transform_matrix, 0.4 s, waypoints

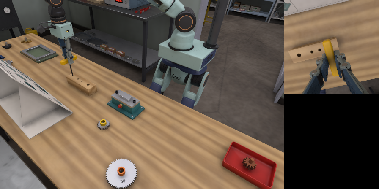R 537 -350 143, 0 0 -100, 2 -100 0, 17. Base. Camera 964 439 596, -62 -47 -63, -62 78 3
matrix: 1.000 0.016 -0.003 0.537 0.016 -1.000 0.000 -0.350 -0.003 0.000 -1.000 0.143; gripper: 0.017
base: 0.000 0.000 0.000

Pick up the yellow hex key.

matrix: 0.994 0.106 0.001 0.535 0.106 -0.994 -0.002 -0.338 0.001 0.002 -1.000 0.197; gripper: 0.000
